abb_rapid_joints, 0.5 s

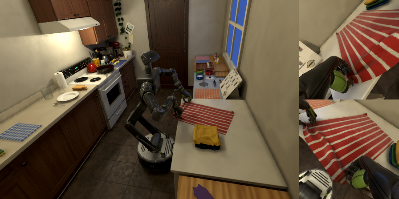R joints 68 60 -92 140 51 -71 82, 297 -141 859, -34 16 -93, 94 13 -32, 0, tips 16 45 122, 21 58 126, 4 54 123, -12 52 121, -28 53 109. L joints 53 60 -83 133 26 -63 63, 378 160 833, 2 -1 -100, -94 35 -2, 17, tips 16 -36 121, 20 -66 124, 4 -70 124, -12 -69 122, -28 -71 109. Torso joints 412. Base. Camera 459 -1439 1795, -27 83 -49, 96 24 -11
T_ROB_R: MoveAbsJ [67.8,60.3,-91.6,140.0,51.0,-70.8,81.9], vmax, fine, tool0;
T_ROB_R: g_MoveTo 0.0;
T_ROB_R: Set_thumb [16.3,44.7,121.7];
T_ROB_R: Set_index [21.1,58.3,125.7];
T_ROB_R: Set_middle [3.7,53.6,123.4];
T_ROB_R: Set_ring [-12.1,52.0,121.4];
T_ROB_R: Set_little [-27.8,53.5,109.1];
T_ROB_L: MoveAbsJ [53.2,60.3,-83.3,133.1,25.8,-63.0,63.0], vmax, fine, tool0;
T_ROB_L: g_MoveTo 17.2;
T_ROB_L: Set_thumb [15.8,-35.7,121.1];
T_ROB_L: Set_index [20.4,-66.2,123.6];
T_ROB_L: Set_middle [3.8,-69.7,123.7];
T_ROB_L: Set_ring [-12.4,-69.3,121.6];
T_ROB_L: Set_little [-27.9,-71.3,109.5];
Set_torso [412.1];
Set_base [0.0,0.0,0.0];

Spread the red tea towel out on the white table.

T_ROB_R: Set_thumb [17.3,56.7,116.5];
T_ROB_R: Set_index [20.2,46.5,121.4];
T_ROB_R: Set_middle [3.8,52.1,122.8];
T_ROB_R: Set_little [-27.7,53.4,109.1];
T_ROB_L: MoveAbsJ [53.1,59.7,-83.2,132.1,25.9,-62.7,62.8], vmax, fine, tool0;
T_ROB_L: g_MoveTo 0.0;
T_ROB_L: Set_thumb [16.6,-45.9,118.9];
T_ROB_L: Set_index [20.4,-56.5,122.9];
T_ROB_L: Set_middle [3.8,-61.2,123.2];
T_ROB_L: Set_ring [-12.4,-61.4,121.6];
T_ROB_L: Set_little [-28.0,-63.4,109.5];
Set_base [0.2,-0.1,0.0];
